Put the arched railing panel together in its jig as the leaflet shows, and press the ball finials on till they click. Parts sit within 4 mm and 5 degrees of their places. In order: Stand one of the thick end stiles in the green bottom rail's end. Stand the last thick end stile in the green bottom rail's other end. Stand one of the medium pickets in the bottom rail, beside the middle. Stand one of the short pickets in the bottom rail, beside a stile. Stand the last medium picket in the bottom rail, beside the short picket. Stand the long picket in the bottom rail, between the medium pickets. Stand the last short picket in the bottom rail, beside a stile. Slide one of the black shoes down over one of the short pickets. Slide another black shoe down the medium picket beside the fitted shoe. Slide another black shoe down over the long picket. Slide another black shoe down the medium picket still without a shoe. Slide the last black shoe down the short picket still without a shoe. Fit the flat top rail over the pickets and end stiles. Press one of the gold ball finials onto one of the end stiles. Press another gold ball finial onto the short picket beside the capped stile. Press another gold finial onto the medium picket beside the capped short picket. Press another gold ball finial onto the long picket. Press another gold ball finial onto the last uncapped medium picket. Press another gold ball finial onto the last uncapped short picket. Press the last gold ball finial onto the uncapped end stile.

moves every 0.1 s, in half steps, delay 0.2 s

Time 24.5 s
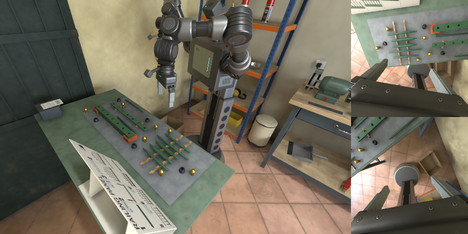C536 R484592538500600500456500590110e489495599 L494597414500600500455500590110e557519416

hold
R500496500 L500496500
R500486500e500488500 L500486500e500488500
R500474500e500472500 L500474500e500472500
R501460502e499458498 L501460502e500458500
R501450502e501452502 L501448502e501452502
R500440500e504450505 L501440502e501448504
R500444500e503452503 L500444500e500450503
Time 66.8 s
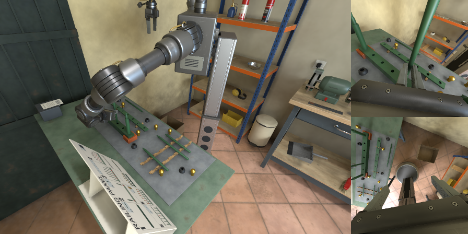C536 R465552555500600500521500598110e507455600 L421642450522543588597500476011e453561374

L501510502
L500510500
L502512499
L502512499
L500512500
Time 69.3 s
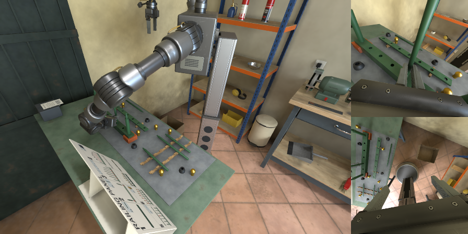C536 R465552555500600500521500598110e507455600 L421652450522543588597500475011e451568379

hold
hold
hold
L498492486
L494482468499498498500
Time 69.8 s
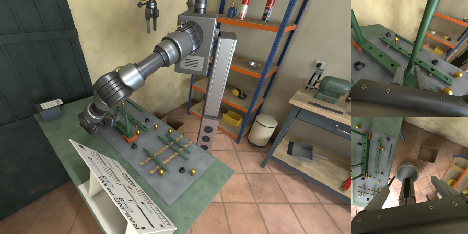C536 R465552555500600500521500598110e507455600 L421652450522543588597500475024e451568379

L495462446492498494500
L503444434484498490500
L517426435471496485500
L532418445460494479500
L541416459455492476500
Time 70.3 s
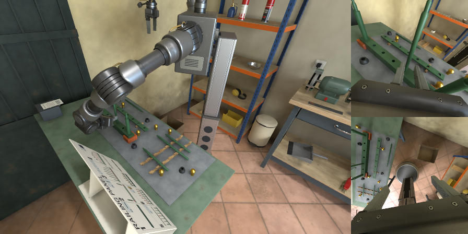C536 R465552555500600500521500598110e507455600 L420646441522547586597496477024e453561374

L545420463453492477500
L546432465453492480500
L548446463453490480503
L551464464453488480500
L552480462452488481500e510470494
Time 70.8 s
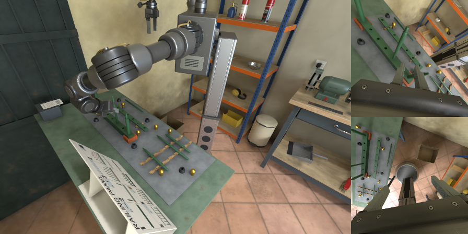C536 R465552555500600500521500598110e507455600 L429627430526570567596473490024e462542364

L555498463452486481500
L555510460451486484500
L559522459450484485500
L560530456450484488500
L562542456451484490500
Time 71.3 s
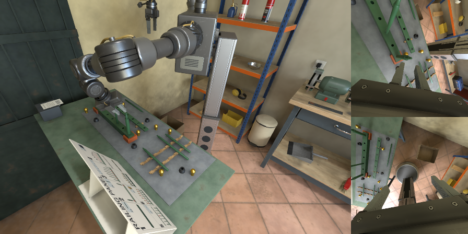C536 R465552555500600500521500598110e507455600 L442623421532586539590460514027e466536361

L564550455452484491500
L564556455451482492500
L563560453451482492500
L564564455451482495500e454524532
L565566453451484498500
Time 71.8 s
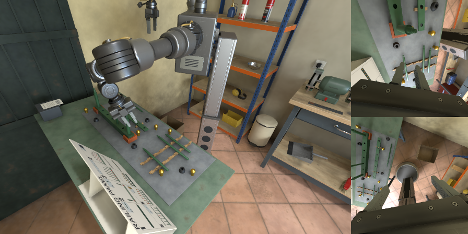C536 R465552555500600500521500598110e507455600 L457633410536593507583464543027e463538363

L565566453450484501500
L564564455453484501500
L561564457456484501500
L554560461463488503500
L539552469476492503500
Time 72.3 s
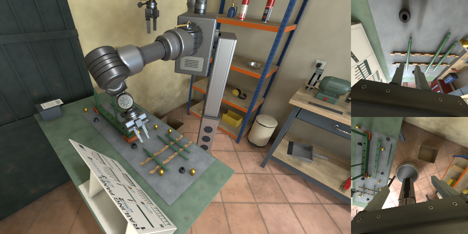C536 R465552555500600500521500598110e508456600 L473649399540588474574486566027e451548373

L524540479489496502500
L514524488
hold
hold
hold
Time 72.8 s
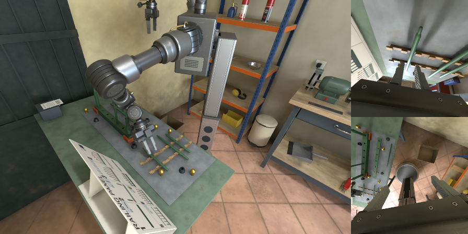C536 R465552555500600500521500598110e508456600 L481661392540583461570500572027e447559379

hold
hold
L503510497
L509522492
L514534488e517528495
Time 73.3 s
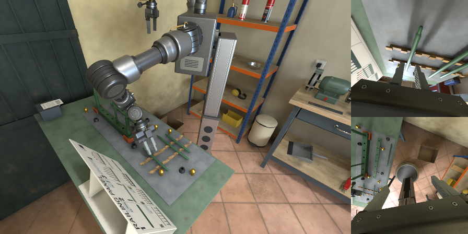C536 R465552555500600500521500598110e508456600 L481661392540583461570500571027e447559379

L515538487e520530493
L515538487e523532490
L514534488e523530490
L511526491e519522491
L508518493
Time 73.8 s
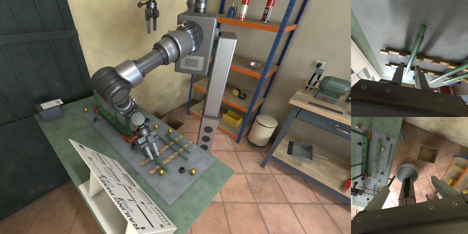C536 R465552555500600500521500598110e507455600 L484669389540583461570500572027e451565378

L505510496
hold
L500500500
L500500500500500500473
hold
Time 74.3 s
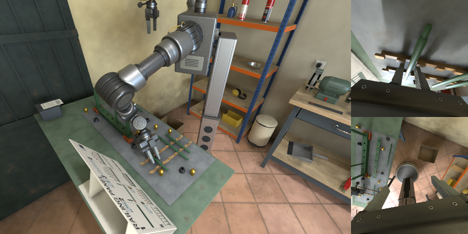C536 R465552555500600500521500598110e507455600 L486673387540583461570500571027e453568377

hold
hold
hold
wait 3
L497480503
L494458511
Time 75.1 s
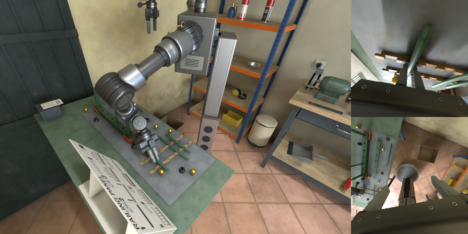C536 R465552555500600500521500598110e507455600 L486673387540583461570500572011e453568377

L487436530507502499500
L482426556514506498500
L477434584527510498500
L476450606534512497500
L474464619540514497500e476478515
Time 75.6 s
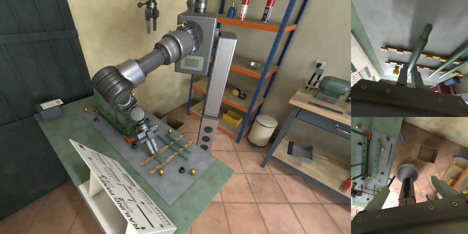C536 R465552555500600500521500598110e507455600 L483660395539585465572495569011e453562375

L472470623541516498500e473484521
L469468620541518501500e476484518
L464464619542518503500e479482516
L456456613542516503500
L449450609540516503500
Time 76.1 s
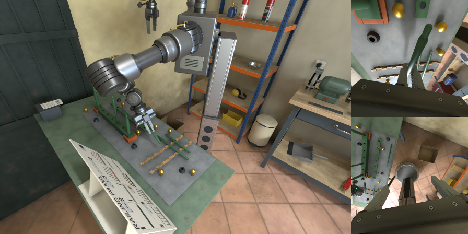C536 R465552555500600500521500598110e507455600 L476652423537592490580474554011e447557378

L442444601538516504500
L438440597537516505500
L436436588535514507500
L432432583533514508500
L428432579533512508500e486466512
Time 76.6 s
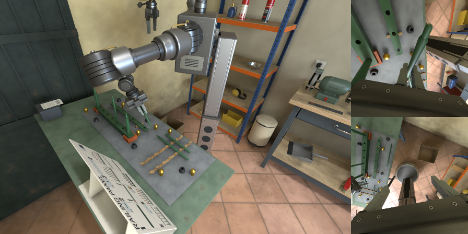C536 R465552555500600500521500598110e507455600 L463639448534593515587463532011e443551382

L423434576535514509500e486470512
L414440572536514511500e489476509
L407450570537514512500e492486509
L399464564539514514500
L394478558539514517500
